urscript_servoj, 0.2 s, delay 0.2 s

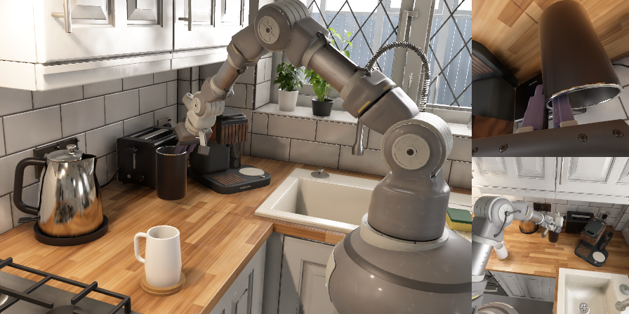R joints 9 50 -17 87 14 6 4, 674 -271 172, 53 -35 -77, 54 84 -1, 13. Torso joints 273. Camera 40 925 564, 34 -89 -28, -93 -37 4
servoj([0.1618, 0.8718, -0.2885, 1.5229, 0.2455, 0.1015, 0.0643])
rq_move(220)
set_torso([0.273])

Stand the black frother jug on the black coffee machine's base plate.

servoj([0.1762, 0.8559, -0.2728, 1.5380, 0.2434, 0.0937, 0.0571])
rq_move(255)
